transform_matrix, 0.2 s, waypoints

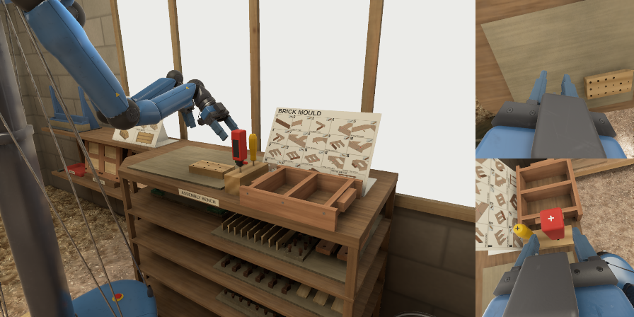R 580 -61 209, 42 -59 -69, -81 -58 0, 68. L 505 342 181, 25 7 -96, 28 -96 1, 32. Base. Camera 267 -1101 455, 29 91 -30, 95 -32 -3
right matrix: 0.405 -0.815 0.415 0.580 -0.564 -0.580 -0.588 -0.061 0.719 0.004 -0.695 0.209; gripper: 0.068
left matrix: 0.925 0.283 0.254 0.505 0.274 -0.959 0.070 0.342 0.263 0.005 -0.965 0.181; gripper: 0.032
base: 0.000 0.000 0.000

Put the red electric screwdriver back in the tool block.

done
